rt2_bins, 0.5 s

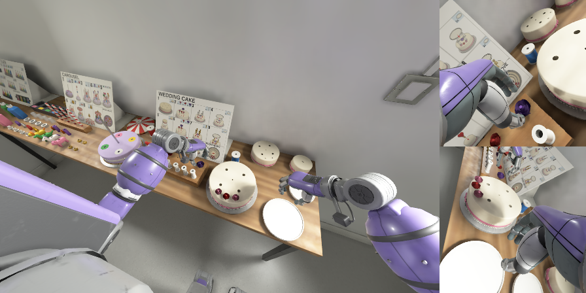R 385 -132 138, 0 0 -100, 50 86 0, 38, tips 15 21 124, 24 73 125, 6 73 125, -10 40 66. L 445 251 99, 0 0 -100, -93 37 0, 44, tips 15 -17 125, 24 -76 125, 7 -76 126, -10 -40 66. Base. Head 20 48. Camera 99 27 635, 63 23 -74, 34 -94 0

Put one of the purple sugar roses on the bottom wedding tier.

0 128 128 128 128 128 128 154 128 128 128 128 128 128 128 128 128 128 128 128 128 128 100 128 128 130 138 128 128 128 128 128 128 128 128 128 128 128 128 128 128 128 128 128
